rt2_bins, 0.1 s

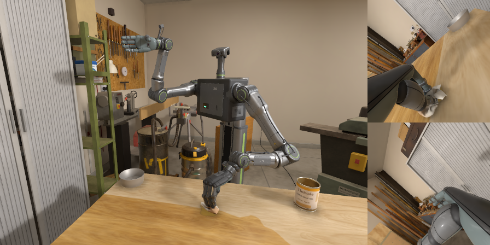R 708 60 843, 59 79 -17, 80 -60 3, 114, tips 18 -13 147, 25 124 148, 5 125 149, -15 125 145, -33 123 122. L 549 490 88, 28 14 -95, -94 26 -24, 0, tips 18 -47 149, 25 -63 150, 5 -61 149, -15 -57 145, -33 -60 130. Camera 1068 1073 645, -53 -82 -22, -84 54 0

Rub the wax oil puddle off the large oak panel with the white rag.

0 128 128 128 128 128 128 0 128 128 128 128 128 128 128 128 128 128 128 128 128 128 128 135 128 128 128 128 128 255 128 128 128 128 128 128 128 128 128 128 128 128 128 128 128
